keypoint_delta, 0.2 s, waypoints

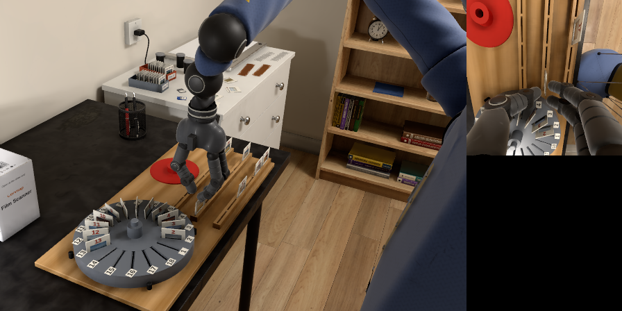R -36 607 906, -1 100 1, 91 1 -41, 11, tips 0 -17 177, 15 16 178, -15 16 178. Camera 700, 3 50 87, 100 -7 0

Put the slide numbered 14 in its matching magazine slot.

R503517504506501498497500501t500500500i500500500m500500500
